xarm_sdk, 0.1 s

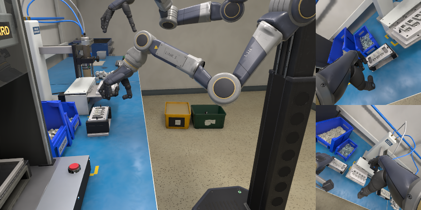R 587 -112 365, 0 0 -100, 100 0 0, 96, tips 15 -12 123, 21 106 124, 4 106 125, -13 107 122, -28 104 102. L 606 58 123, 0 0 -100, -100 -1 0, 26, tips 16 -19 107, 16 -76 107, 6 -44 74, -10 -40 66, -21 -40 59. Camera 541 852 413, -10 -92 -37, -99 11 -1
right.set_servo_cartesian([586.9, -112.3, 364.9, -179.9, 0.0, 90.0])
right.set_gripper_position(850)
right.move_thumb(14.9, -12.0, 123.1)
right.move_index(21.1, 105.6, 124.2)
right.move_middle(3.9, 106.3, 125.3)
right.move_ring(-12.6, 106.7, 121.6)
right.move_little(-28.2, 104.3, 102.2)
left.set_servo_cartesian([606.0, 57.6, 123.0, 179.9, 0.0, -89.6])
left.set_gripper_position(229)
left.move_thumb(16.1, -18.7, 106.8)
left.move_index(16.2, -75.6, 107.3)
left.move_middle(6.3, -43.5, 74.1)
left.move_ring(-9.7, -40.4, 66.2)
left.move_little(-21.0, -39.6, 59.1)

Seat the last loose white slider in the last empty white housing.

finish()
